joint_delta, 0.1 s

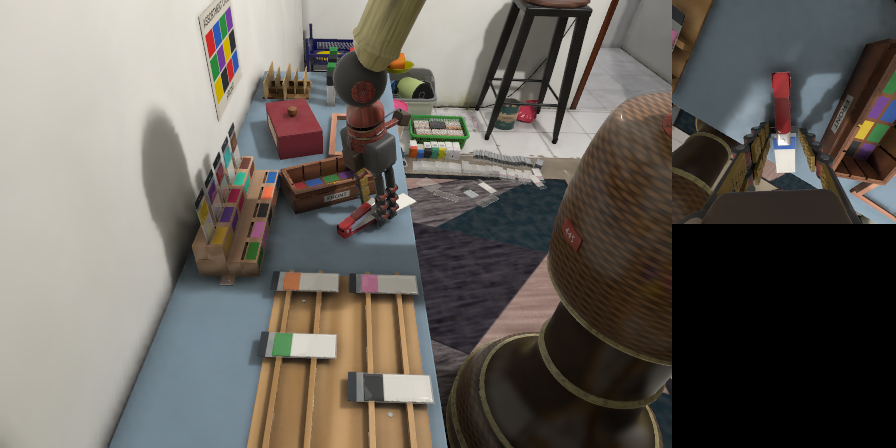R joints 10 33 36 88 -16 31 -35, 525 -128 25, -16 -12 -98, 63 -78 -1, 47. Torso joints 259. Camera 611 536 553, -1 -76 -65, -100 1 0

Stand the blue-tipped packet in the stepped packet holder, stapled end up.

R500503502498499495502500
